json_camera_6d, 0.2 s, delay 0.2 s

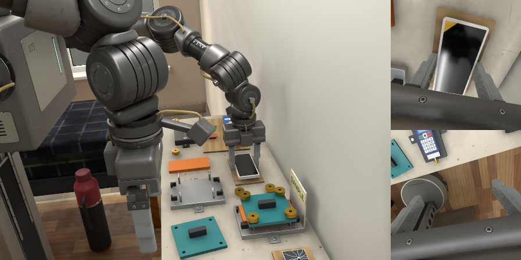R -63 118 527, 8 89 44, 3 44 -90, 110. L 141 94 1063, 8 89 44, 99 -11 4, 57. Camera 592, -8 -89 -44
{"right": {"position": [-0.063, 0.118, 0.527], "rotation": [0.996, -0.085, -0.008, 0.030, 0.440, -0.897], "gripper": 0.110}, "left": {"position": [0.141, 0.094, 1.063], "rotation": [-0.085, -0.433, 0.897, 0.993, -0.112, 0.041], "gripper": 0.057}}

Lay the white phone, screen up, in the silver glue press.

{"right": {"position": [-0.063, 0.118, 0.527], "rotation": [0.996, -0.084, -0.009, 0.029, 0.440, -0.897], "gripper": 0.110}, "left": {"position": [0.140, 0.073, 1.052], "rotation": [-0.085, -0.434, 0.897, 0.993, -0.111, 0.041], "gripper": 0.048}}
